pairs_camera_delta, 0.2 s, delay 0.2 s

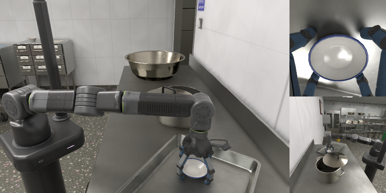R 179 263 746, 1 92 39, -86 21 -46, 103, tips 0 -61 147, 61 0 147, 1 58 147, -61 0 146. Camera 557, -1 -92 -39

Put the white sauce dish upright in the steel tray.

position x=+0 y=-2 z=-1 grip=+7 thumb thumb_x=+0 thumb_y=-2 thumb_z=+0 index index_x=+3 index_y=+0 index_z=+0 middle middle_x=+0 middle_y=+6 middle_z=+0 ring ring_x=-3 ring_y=+0 ring_z=+0
